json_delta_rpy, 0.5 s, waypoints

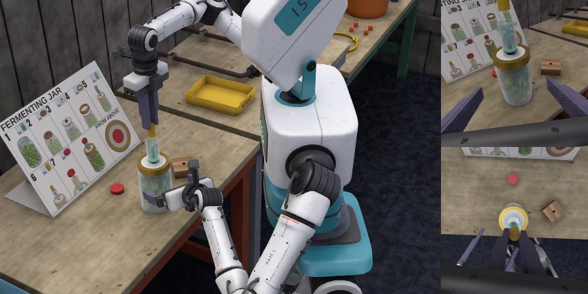R 446 -155 1095, 0 0 -100, -61 -79 0, 21. L 401 -67 935, 43 -78 -46, -88 -48 0, 128. Base. Camera 277 1399 2129, -1 -81 -59, -100 3 -1

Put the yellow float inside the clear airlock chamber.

{"right": {"position": {"x": 0.1, "y": 2.0, "z": -10.0}, "rotation": {"roll": 0.4, "pitch": 0.0, "yaw": 0.3}, "grip": 0.13}, "left": {"position": {"x": 0.1, "y": 0.0, "z": -0.3}, "rotation": {"roll": 0.2, "pitch": 0.1, "yaw": 0.7}}, "base": {"forward": -0.5, "left": 0.0, "turn_left": 0.0}}
